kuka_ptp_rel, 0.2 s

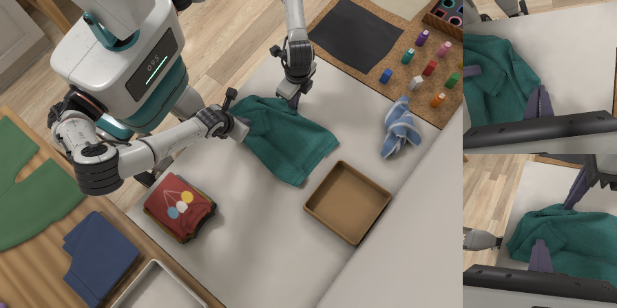R joints 126 16 -128 115 -58 25 -8, 385 58 23, 6 50 -86, 99 -14 -1, 0. L joints 97 41 -93 97 -85 90 -131, 479 190 16, 0 0 -100, 13 99 0, 4. Torso joints 218. Base. Camera 692 -330 1065, -26 25 -93, 85 52 -10

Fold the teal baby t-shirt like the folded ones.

R: GRIP(0.4)
L: GRIP(2.9)
